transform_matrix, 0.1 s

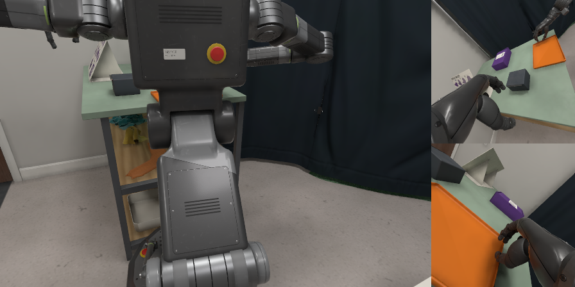R 460 -159 859, 36 15 -92, 85 35 39, 25, tips 15 26 124, 24 66 125, 7 67 125, -10 40 66, -22 39 60. L 387 408 1053, 13 -12 -98, -69 70 -18, 70, tips 15 -5 125, 24 -89 125, 6 -89 126, -10 -40 66, -21 -39 60. Base. Camera -722 87 1148, 87 -21 -44, -22 -98 2
right matrix: -0.378 0.852 0.361 0.460 0.926 0.348 0.149 -0.159 0.001 0.391 -0.921 0.859; gripper: 0.025; thumb: 0.015 0.026 0.124; index: 0.024 0.066 0.125; middle: 0.007 0.067 0.125; ring: -0.010 0.040 0.066; little: -0.022 0.039 0.060
left matrix: -0.712 -0.691 0.128 0.387 -0.703 0.700 -0.125 0.408 -0.003 -0.179 -0.984 1.053; gripper: 0.070; thumb: 0.015 -0.005 0.125; index: 0.024 -0.089 0.125; middle: 0.006 -0.089 0.126; ring: -0.010 -0.040 0.066; little: -0.021 -0.039 0.060
base: 0.000 0.000 0.000

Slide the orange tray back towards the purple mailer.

right matrix: -0.366 0.854 0.370 0.459 0.931 0.334 0.148 -0.124 0.003 0.398 -0.917 0.888; gripper: 0.024; thumb: 0.015 0.027 0.124; little: -0.021 0.039 0.060
left matrix: -0.712 -0.691 0.128 0.387 -0.702 0.701 -0.125 0.408 -0.003 -0.179 -0.984 1.053; little: -0.021 -0.039 0.059
